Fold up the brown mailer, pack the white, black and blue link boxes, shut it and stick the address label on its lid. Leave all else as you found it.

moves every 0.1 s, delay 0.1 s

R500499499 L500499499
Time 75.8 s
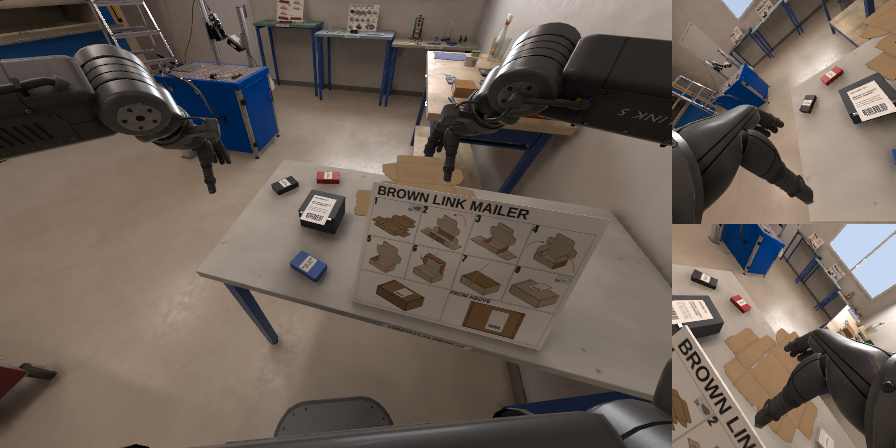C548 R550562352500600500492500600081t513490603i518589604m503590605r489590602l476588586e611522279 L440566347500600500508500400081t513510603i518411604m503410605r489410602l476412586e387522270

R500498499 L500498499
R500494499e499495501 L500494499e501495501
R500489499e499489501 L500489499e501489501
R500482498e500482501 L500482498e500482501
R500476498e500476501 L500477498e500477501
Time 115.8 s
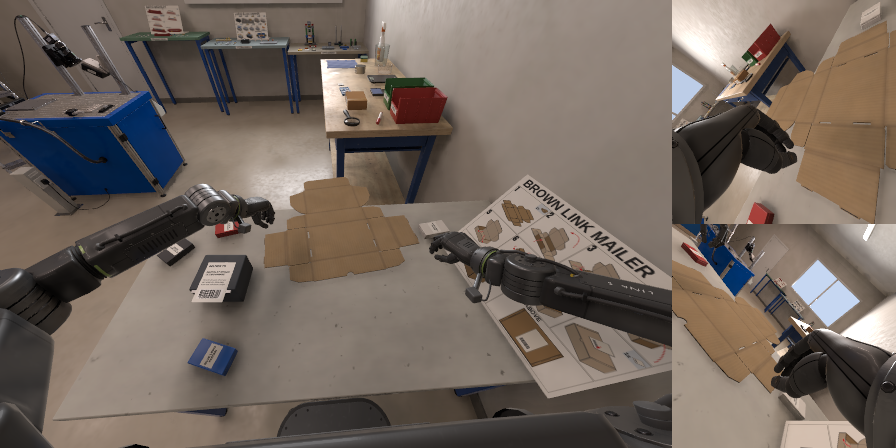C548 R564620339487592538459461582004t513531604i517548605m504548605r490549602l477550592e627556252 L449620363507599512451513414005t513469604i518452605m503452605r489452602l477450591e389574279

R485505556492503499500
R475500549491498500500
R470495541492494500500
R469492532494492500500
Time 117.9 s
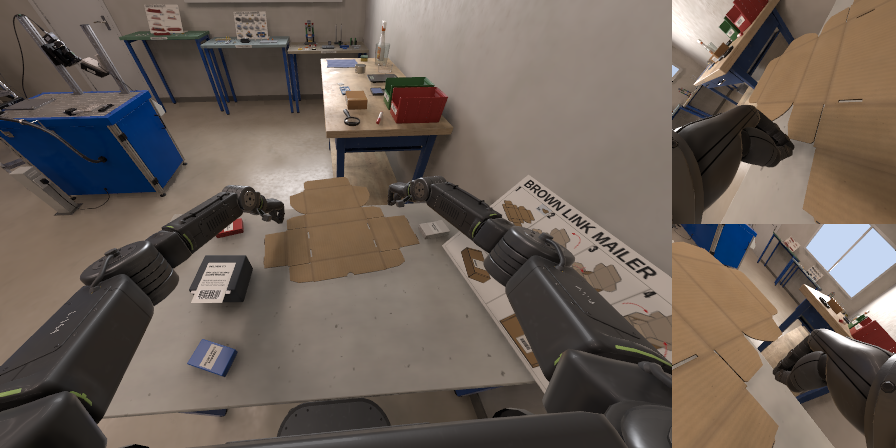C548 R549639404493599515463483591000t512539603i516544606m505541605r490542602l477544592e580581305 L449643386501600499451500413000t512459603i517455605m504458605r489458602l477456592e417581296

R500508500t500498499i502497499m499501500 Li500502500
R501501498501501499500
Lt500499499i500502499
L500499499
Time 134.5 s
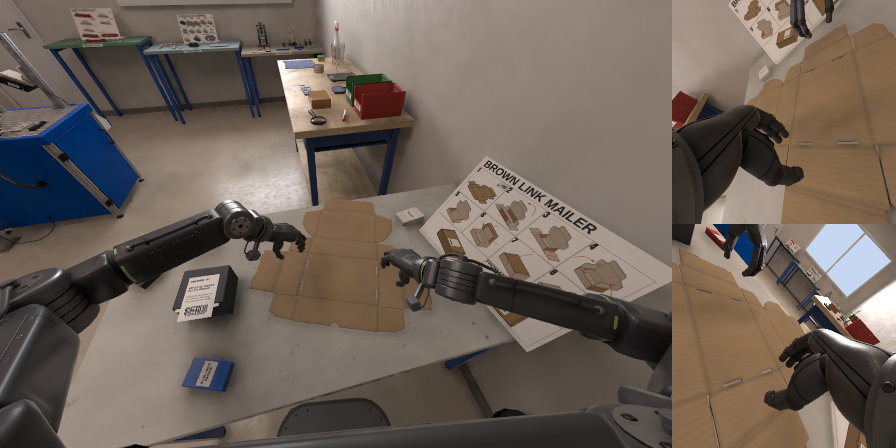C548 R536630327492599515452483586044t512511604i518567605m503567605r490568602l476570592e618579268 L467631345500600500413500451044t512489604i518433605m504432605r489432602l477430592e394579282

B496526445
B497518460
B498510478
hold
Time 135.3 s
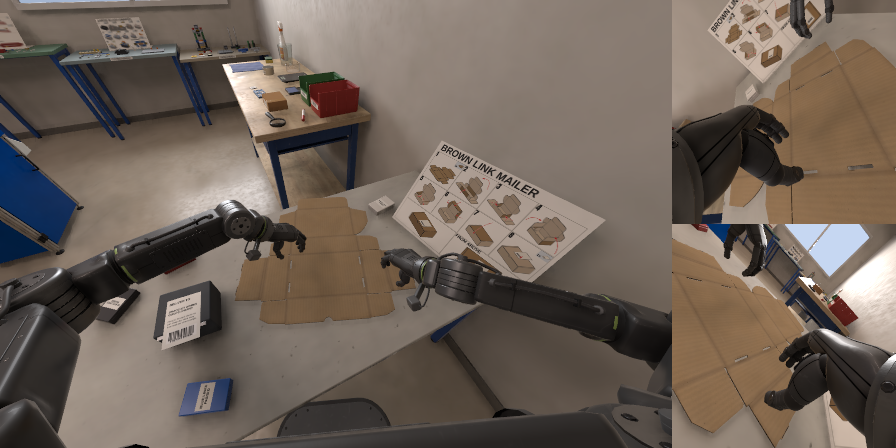C548 R536630327492599515452483586044t512511604i518567605m503567605r490568602l476570592e618579268 L467631345500600500413500451044t512489604i518433605m504432605r489432602l477430592e394579282

hold
Rt500497501i499504501m500495498r500499500
Rt501490501i498511501m500482489r500487495l501494500
Rt500484500i496517499m501472474r501471480l504475492
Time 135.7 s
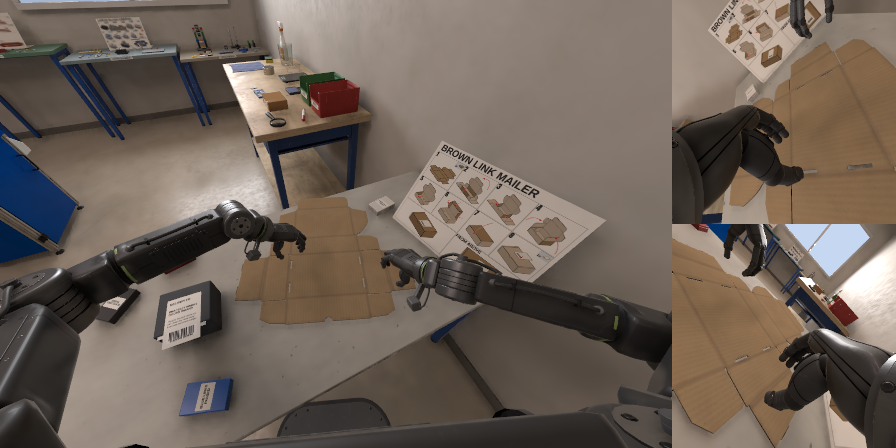C548 R536630327492599515452483586044t512511604i518568605m503567605r490568602l476570592e618579268 L467631345500600500413500451044t512489604i518433605m504432605r489432602l477430592e394579282

Rt501482498i496517497m501477466r502470464l506464474
Rm501487473r502480463l504472462
Rm501496485l502488469
Rm501498494l500499483
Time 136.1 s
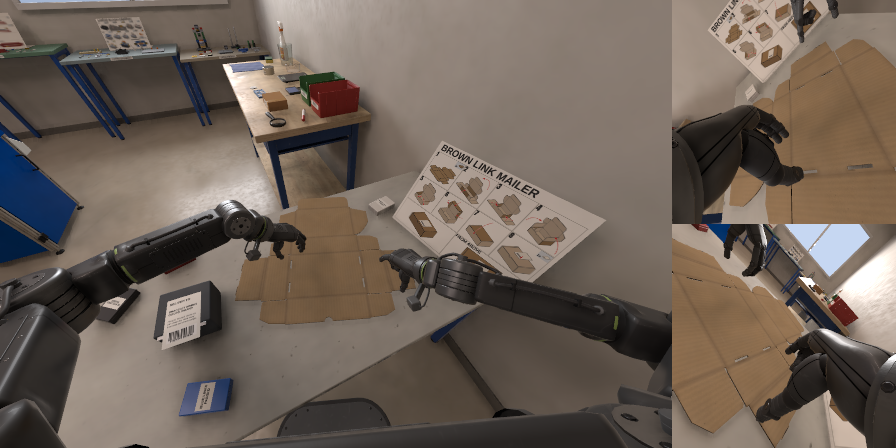C548 R536630327492599515452483586058t513492604i513588604m504538571r491535568l482534568e618579268 L467631345500600500413500451044t512489604i518433605m504432605r489432602l477430592e394579282

Rt500499500m500500495r500500495
Rr500500498l500501497
Rr500500498
Rm500500499r500500498
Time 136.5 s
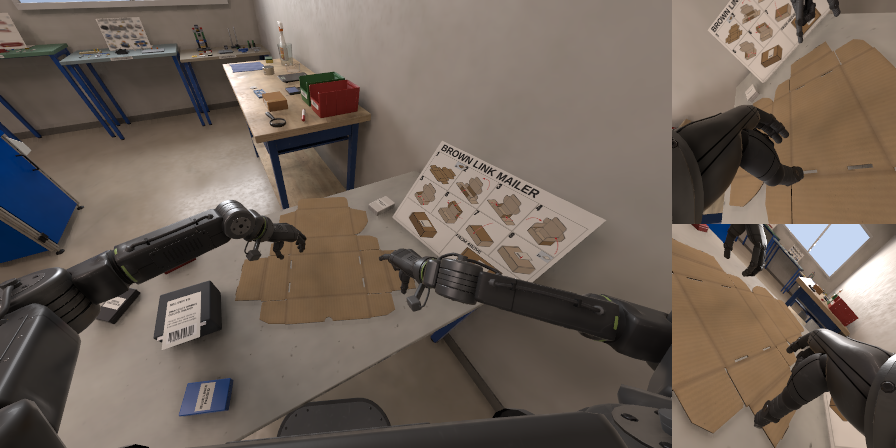C548 R536630327492599515452483586061t513489603i513589603m505536564r491533558l482533552e618579268 L467631345500600500413500451044t512489604i518433605m504432605r489432602l477430592e394579282

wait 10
R491502494500500501500t500502501i500498501 L503501499500502500500t500501500i500499500m500499500r500499500l500499500
R483505490499500502500i500495502 L505503499500505500500t500502500i500498500m500498500r500498500l500498500
R476508486499499502500t500502501i500493503 L508505500500506500500t500505500i500495500m500495500r500495500l500495500
R474509485499499502500t500510502i500484502m500500499r500500499l501500499 L508506500500507500500t500502500i500498500m500498500r500498500l500498500
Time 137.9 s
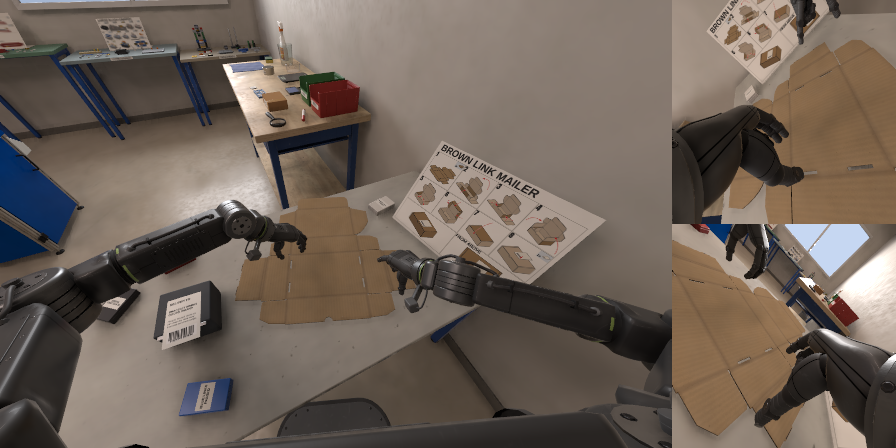C548 R534630326491598515452483586059t513491604i513587604m505537562r491533555l482533550e617580268 L468631345500600500412500452045t512489604i518432605m504432605r489431602l477429592e395579282

R474508484499499502500t500505500i500497500m501500500r500501500l501499500 L509506500500507500500t500506500i500494500m500494500r500494500l500495499
R474508484499499503500t500503500i500499497 L508505499500507500500t500502500i500498500m500498500r501498500l500499500
R473508484499499503500i500504496m500500501r500500501 L509505499500507500500t500507500i500493500m500493500r501493500l500497499
R473509484t500501499i500498494 L509505499500507500500t500502500i500498500m500498500r500498500
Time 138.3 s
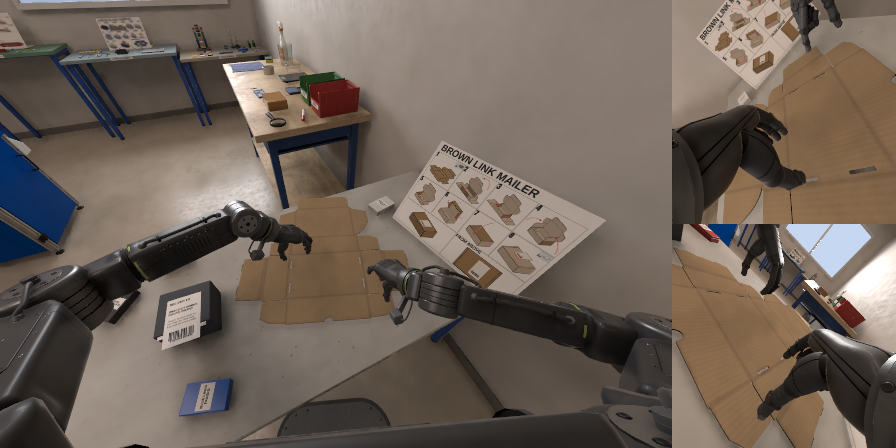C548 R526633322489598513451483586048t513496605i513578606m505537562r492534555l482533550e613587270 L470633345500600500409500459054t512494604i518427605m504427605r489427603l477425591e398580284

R473509484498500502500t499502497 L509505499500507500500t500507500i500493500m500494500r500494500l500494498
R474508485498499502500t499504495i499496494 L509505500500507500500t500503500i500498500m500498500r500498500l500497499
R474509485498499503500t500505494 L508505500500507500500t500507500i500494500m500494500r500493500l500494498
R474508485499499503500t500504494i500496494 L508506500500507500500t500503500i500498500m500497500r500497499l500498499
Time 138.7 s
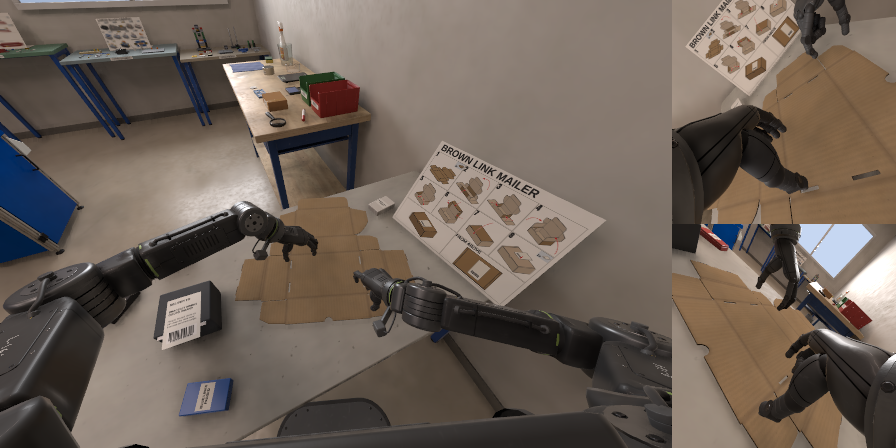C548 R516636316486598511451483586044t513500603i513576599m505537563r492534556l482532550e607595271 L473635345500600500406500467067t512500605i518421605m504421605r490421603l477420590e400582286

R474509484499500503500t500505494i500497496e481519503 L508506499501507500500t501506500i500494500m500493500r500494499l500495498
R474508484499500503500t500505494i501495496 L508505499501507500500t501503500i500497500m500497500r500497500l500498499
R474509484499499502500t500505494 L508505499500507500500t500505499i500495499m500494500r500494500l500496498
R474510486499499502500t500504496i500497498 L507508500500507500500t500502499i500498499m500497500r500497500
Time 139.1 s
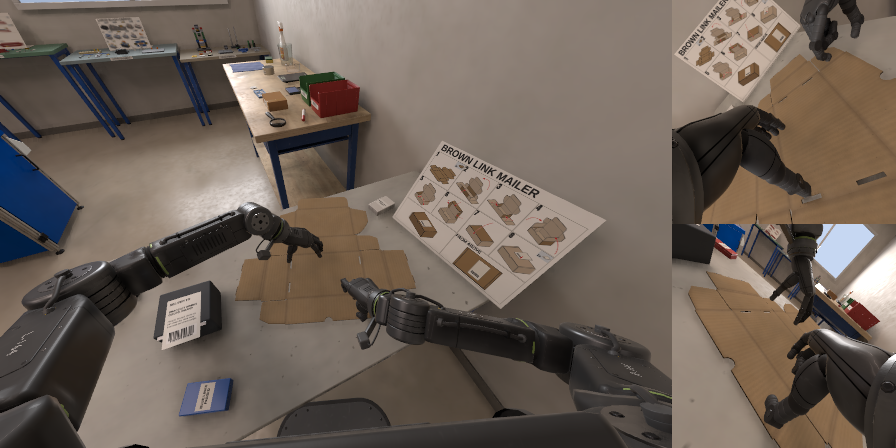C548 R508639311482598510451483586035t513506595i513571593m505537563r492534556l482532550e601601272 L476637345500600500403500475079t513506604i518415605m503415605r490415602l477416588e403583288

R478520490499499502500t500503498i500499499 L506520500500505500500t500504499i500496499m500496500r500496500l500497498
R482529495t500508498i500493498m500500498r500500498l500500498 L506530500500504500500
R490526498t500501499i500499500m500500499r500500499l500500499 L504530499m500498500
R495515499m500500501 L503522499l499498499
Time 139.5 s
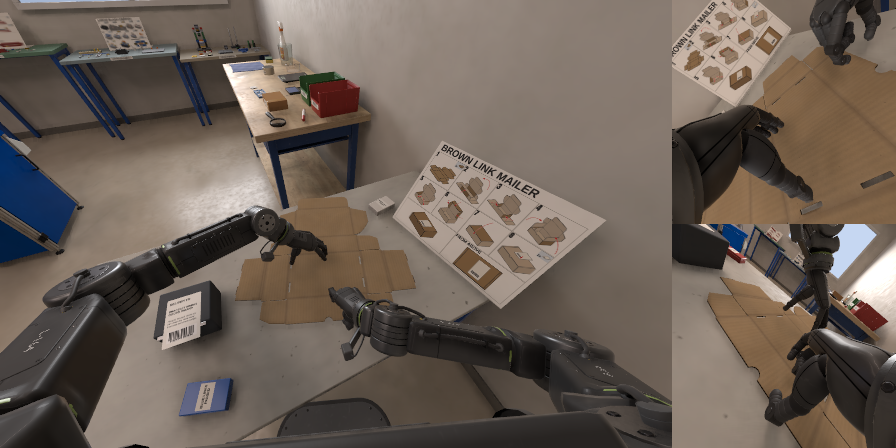C548 R500645308480598508451483585028t513511591i513567591m505537562r492534556l482532550e595608271 L478643346500600500402500482081t513510603i518411604m503411605r489410602l477414587e407586289

Rm500500501r500500501l500500501 L501514499
Ri500502500 L500510499
L500508499
L500508499
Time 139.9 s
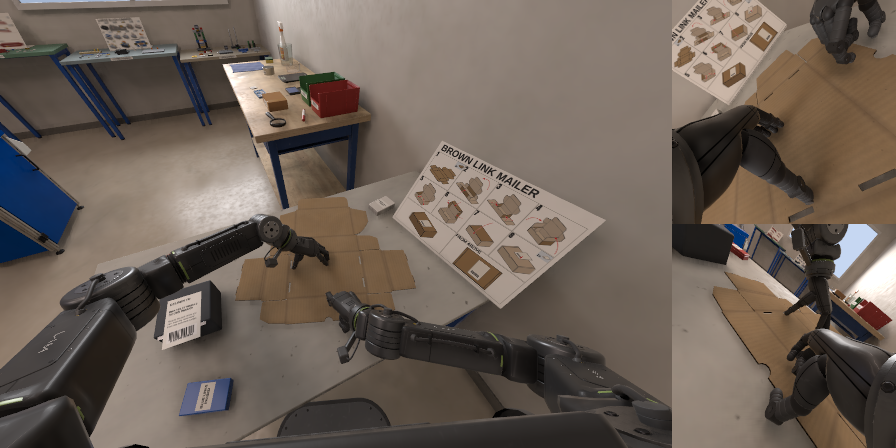C548 R499649308480598508451483585028t513511590i513567591m505537563r492533555l482532550e594609270 L479648346501600500402501482081t513511603i518411604m504410605r489410602l476413586e409589289

hold
hold
hold
Lt500499500m499500502
R501500501
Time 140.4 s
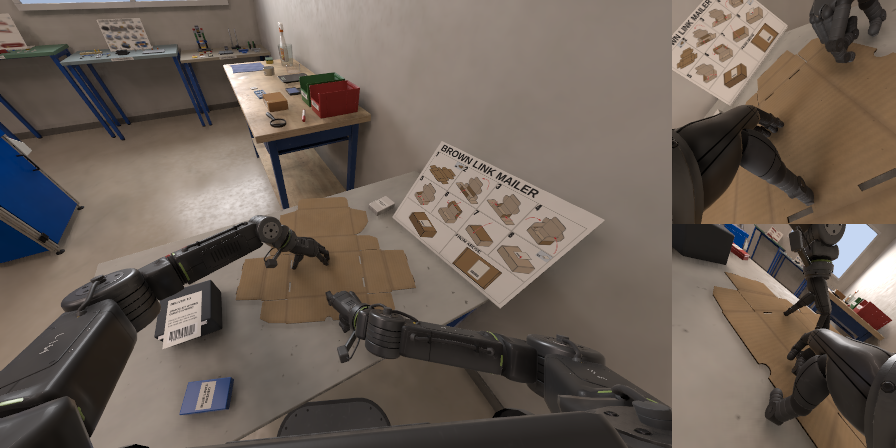C547 R499649308480598508451483585029t513511590i513568591m505537562r492533556l482532550e594609271 L479649347502600501402502482081t513511603i518411604m504411604r489410602l476412586e410589289

R502500501
Lt500498501
Lm498500502
hold
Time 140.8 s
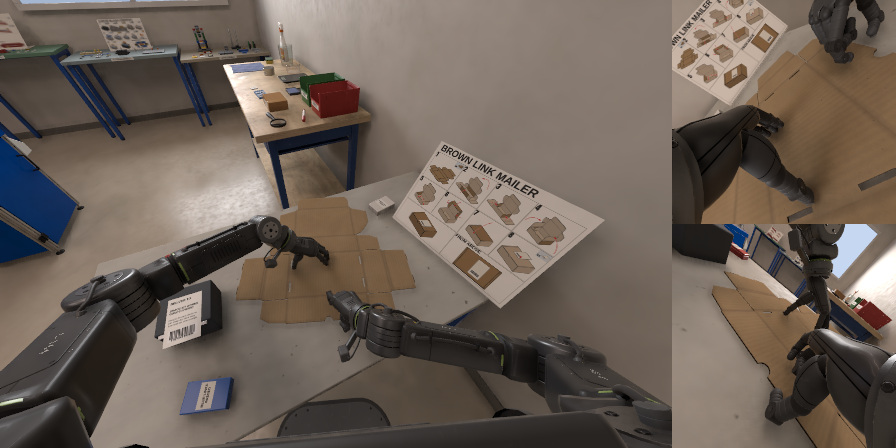C547 R499649309480598508451483585029t513511590i513568591m505537562r492533556l482532550e594609271 L479649347503600501402503483081t513512603i518411604m504411605r489410602l476412586e410589289

Lm498499502
Lt500498501
R500502501
R499506502
R499508504500501501500
R499506506 L500507499499500503500
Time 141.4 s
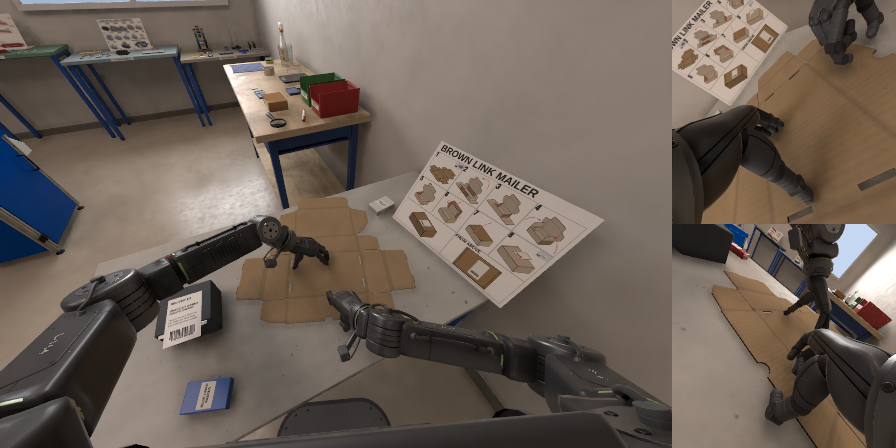C547 R499650309480598508451483585029t513511590i513568591m505537562r492533556l482532550e594609271 L479648347503600501402503483081t513511603i518411604m504411605r489410602l476412586e410589289

R500503507
R500501507
R500501506 Lm498499501
R500501504500500500500
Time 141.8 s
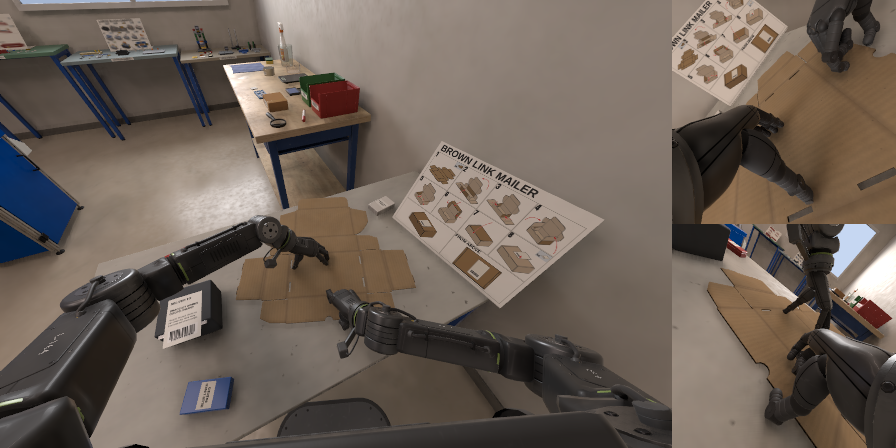C547 R499651311479597509452482586029t513511590i513568591m505537562r492533556l482532550e593610271 L479648347503600501402503483081t513510603i518411604m503410605r489410602l476412586e409589289

hold
R500500502t499501500
R500498502
R500495502t498502500
R500493501
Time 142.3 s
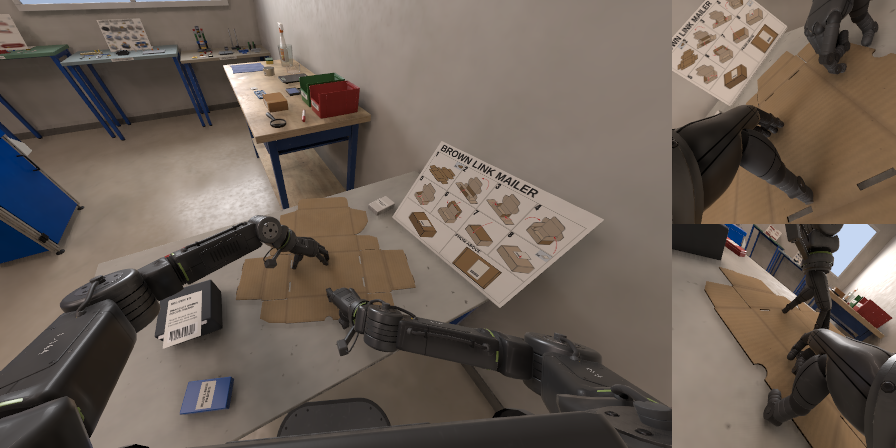C547 R499651312480598508452483586030t514510591i513568591m505537562r492533556l482532550e593609272 L479648347503600501402503483081t512511603i518411604m503410605r489410602l476412586e409589289

R500493500t498503499
R500496497
R501498493
R501502491 Lm500502501
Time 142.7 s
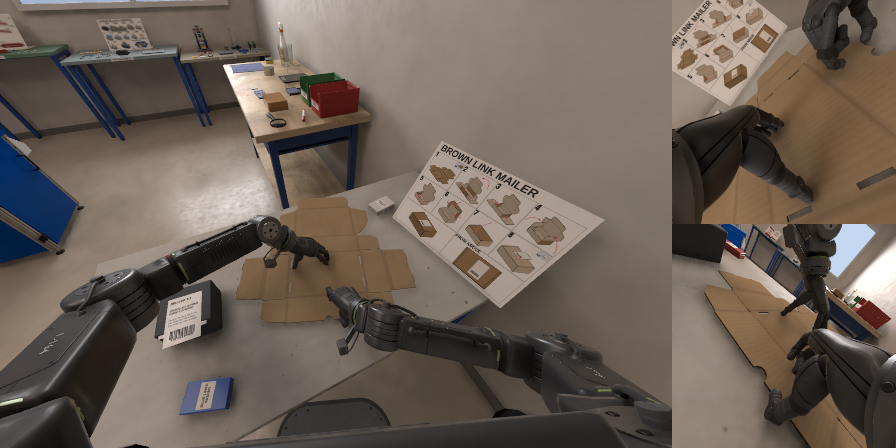C547 R499649311479597509452482586028t513511591i513568591m505537562r492533556l482532550e593609272 L479648347502600501402503483081t513510603i518411604m503409605r489410602l476412586e409589289

R501507493t501499500e501500498
R500509497
hold
R500503502 Lm500503502
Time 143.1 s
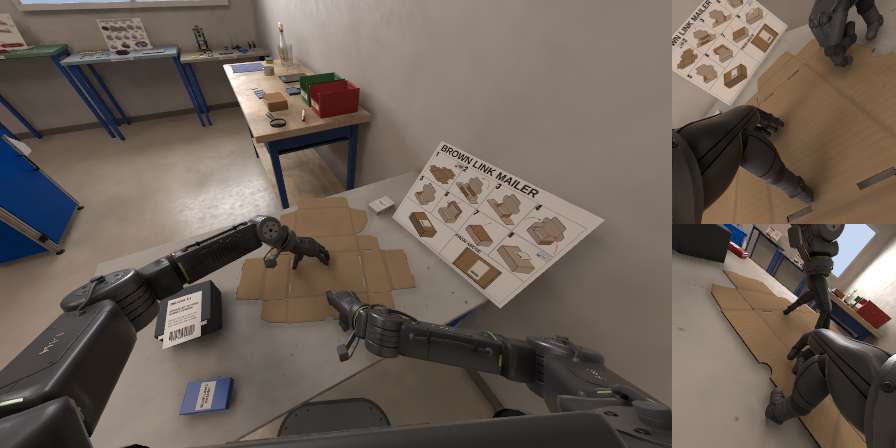C547 R499650309479597509452482586028t513512590i513568591m505537562r492533556l482532550e594609271 L479649347502600501402502483081t513510603i518411604m503409605r489410602l476412586e409589289

R500501505
R500501507
R500501508 Lm500504502
R500501506t499500500
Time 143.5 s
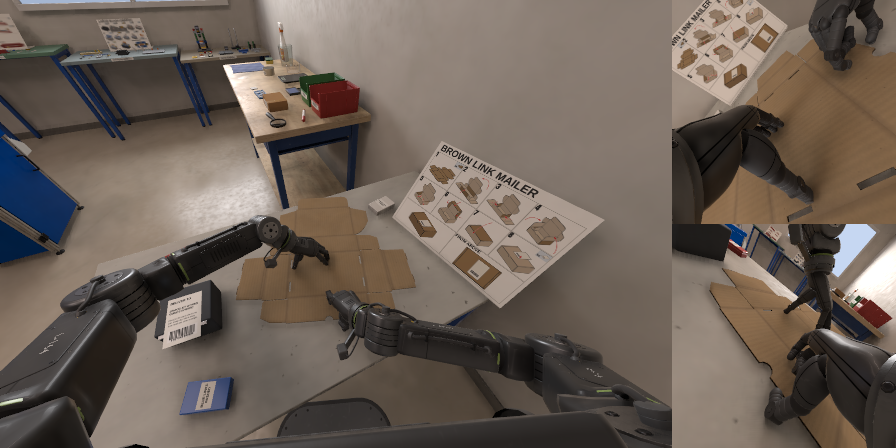C547 R498651310479598508452482586028t513511590i513568591m505537562r492533556l482532550e593609271 L479649347502600501402502483081t513510603i518411604m503409605r489410602l476412586e409589289

hold
hold
R500500501 Lm500505502
R501499502 Lt500498500
R500497502
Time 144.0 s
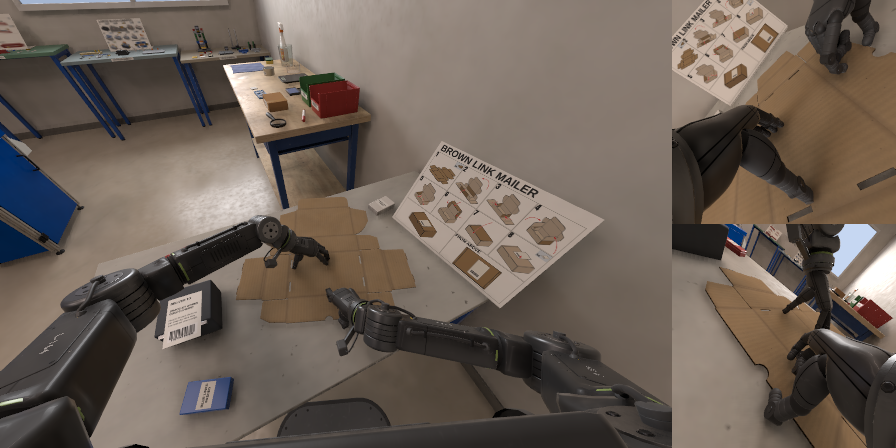C547 R498651312480598508452483586029t514510591i513568591m505537562r492533556l482532550e593609272 L479649347502600501402503483081t513511603i518411604m503409605r489410602l476412586e409589289

R500494502t498501500
R500491502 Lt500497501m500506502
R500489502
R501488503 L500507498t500497501
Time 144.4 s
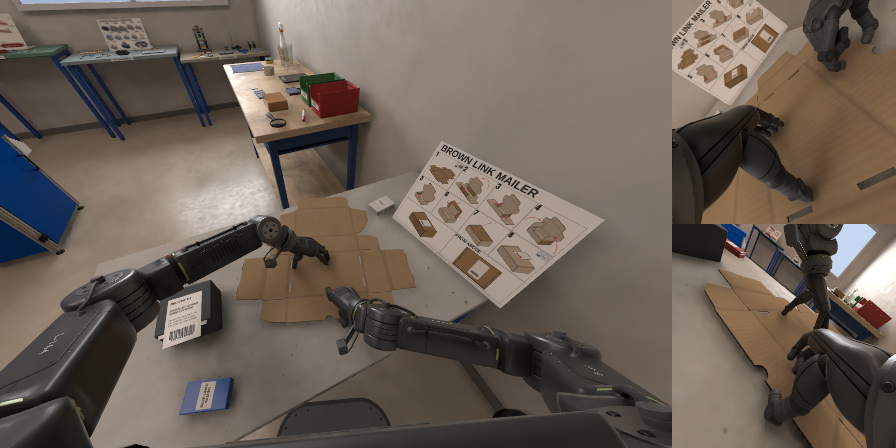C547 R498649312479598508452483586030t514510591i513568591m505537562r492533556l482532550e593609272 L479649347502600501402503483081t513510603i518411604m503409605r489410602l476412586e409589289

R500487504 Lt500496501
R500486505t498503498 Lm501507502
R500485506 Lt500496501
R500485507t498504497
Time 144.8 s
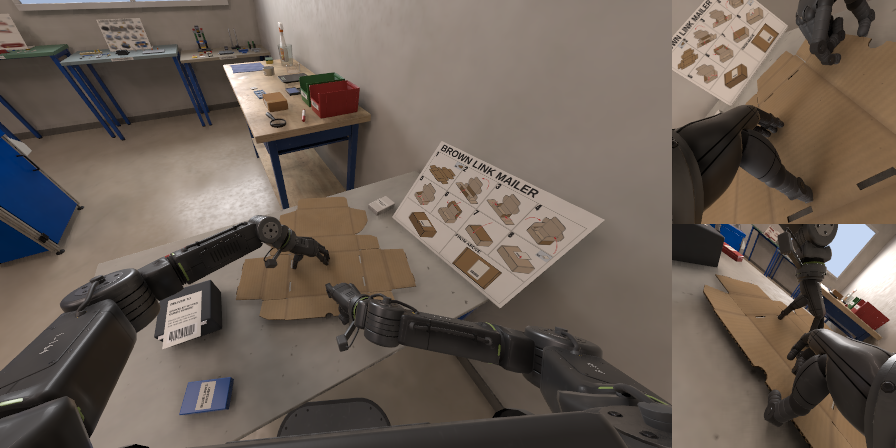C547 R498646313479597508452482586030t513509592i513568591m505537562r492533556l482532550e593608274 L479648347502600501402503482081t513510603i518411604m503409605r489410602l476412586e409589289

R499487508 Lt500495501
R499490507t497504497 Lm501508502
R500494502 Lm502508502
R500498494
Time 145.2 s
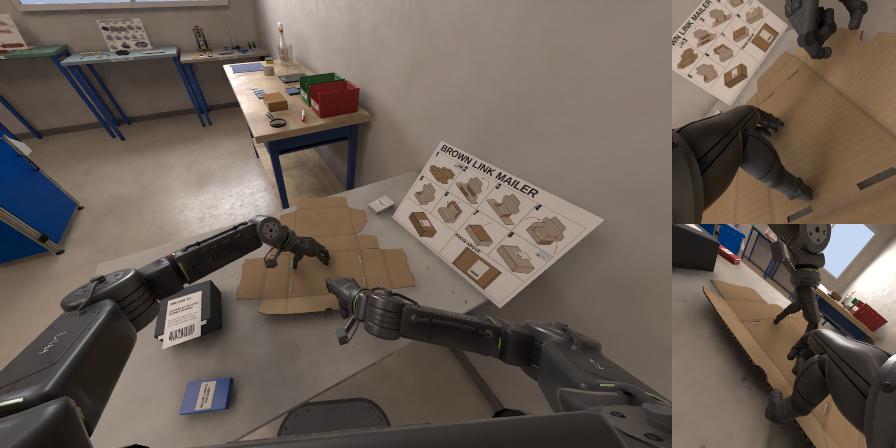C547 R498642314479597508452482586028t513511591i513568591m505537562r492533556l482532550e593607276 L479649347502600501402502482081t513509603i518411604m503409605r489410602l476412586e409589289

R501508486 Lt500497500
R501521481 Lt500498500
R502525483t500499499 Lm502509502
R501519489t502497501
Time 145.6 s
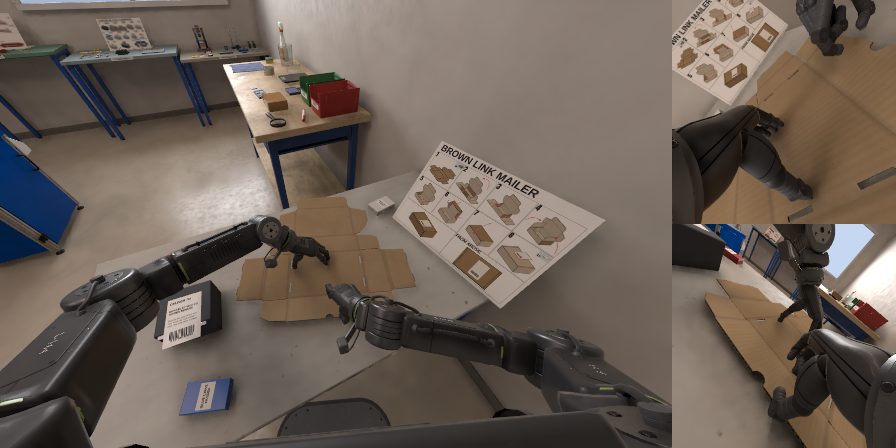C547 R498644311479597509452482586025t511514589i513568591m505537562r492533556l482532550e594608273 L479649346502600501402502482081t513509603i518411604m503409605r489410602l476412586e409589289

hold
R500503498
R500501499 Lm502510502
hold
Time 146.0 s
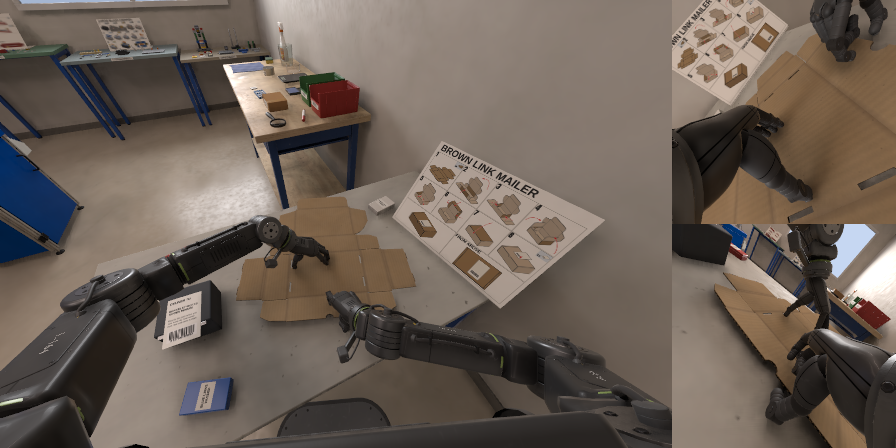C547 R499649308479597509452482586028t513512590i513568591m505537562r492533556l482532550e594610270 L479649347502600501402502482081t513509603i518411604m503409605r489410602l476412586e409589289

hold
hold
hold
Lm502510502
hold
Lm502511502
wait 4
Lm502511503
hold
Lm502512503
hold
hold
R501503503500499500500
R501506506 Lm502512502
R501506510e500495508
R500504513e499495510 Lt501498500
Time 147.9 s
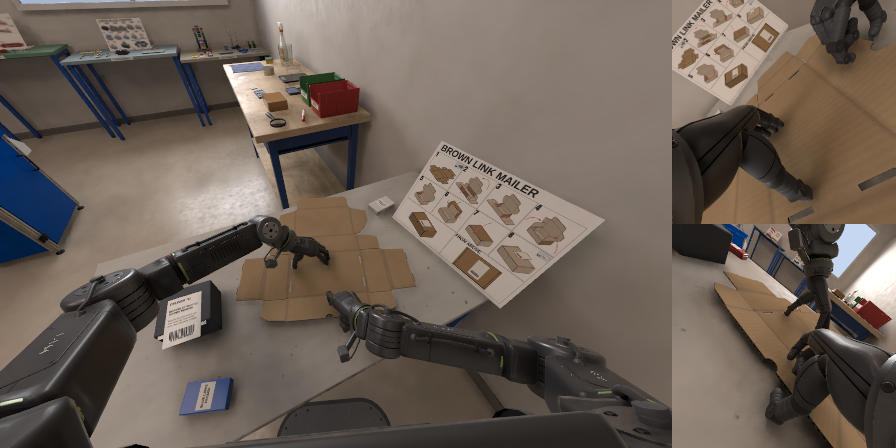C547 R499650309479597508451482586028t513511590i513568591m505537562r492533556l482532550e594609270 L479648347502600501402503482081t513509603i518411604m503410605r489410602l476412586e409589289

R499500514e498496510
R499498513
R499495511501502500500 Lt500497501
R501492509501504501500
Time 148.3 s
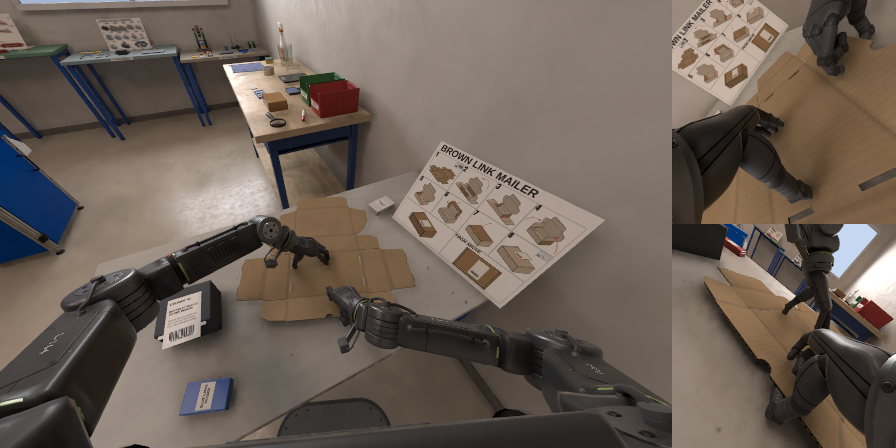C547 R499651313479597508451482585028t513511590i513568591m505537562r492533556l482532550e593608273 L479649347502600501402503482081t513508603i518411604m503410605r489410602l476412586e409589289

R501488508502509502500
R502484507503512502500
R503481509504516502500 Lt500498500
R503480511505518503500
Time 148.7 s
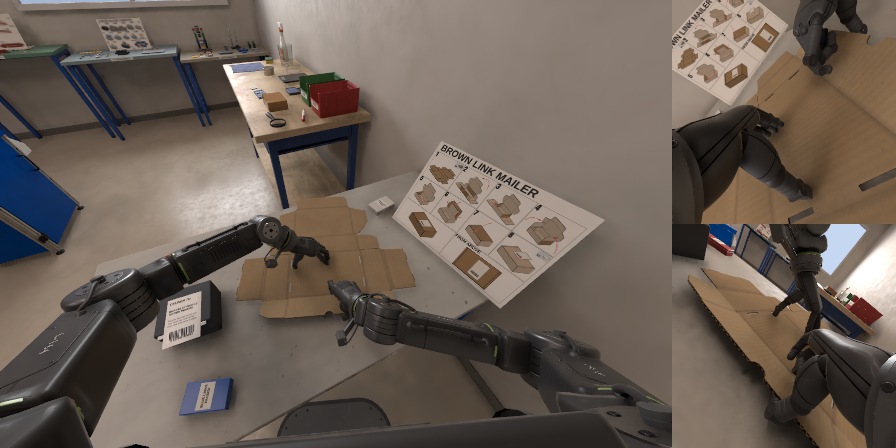C547 R499648316478597512458480589029t513510591i513568591m505537562r492533556l482532550e592609272 L479648347502600501402502482081t513508603i518411604m503410605r489410602l476412586e409589289

R503480514505520503500
R503480517506521503500 Lt500497501
R503482520506522502500 Lm503512502
R503484522507521502500 Lt501497501
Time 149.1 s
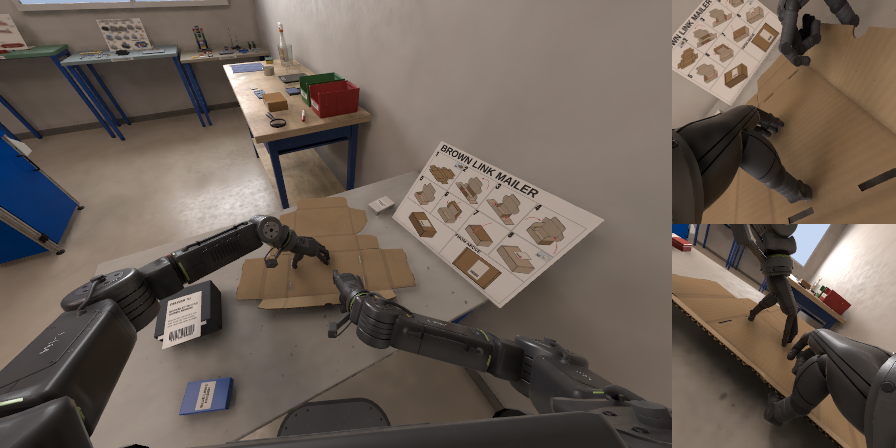C547 R500641320479595522479474594030t514509591i513568591m505537562r492533556l482532550e588613270 L479648347502600501402502482081t513508603i518411604m503410605r489410602l476412586e409589289

R502488524506519501500t499503498e472516495
R501491525505516501500e471517491 Lt501498500
R500496526503511500500e473515491
R499500526t499503498e478511493
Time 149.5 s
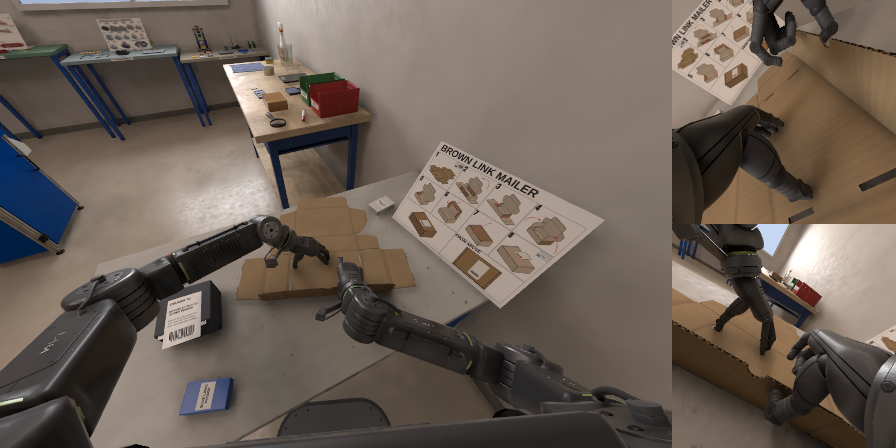C547 R501637328483593532500467595030t513510591i513568591m505537562r492533556l482532550e580618269 L479648347502600501402502482081t513508603i518411604m503410605r489410602l476412586e409589289

R498505526e482508495 Lt500498501
R498508524e486505499
R498511521
R499511517
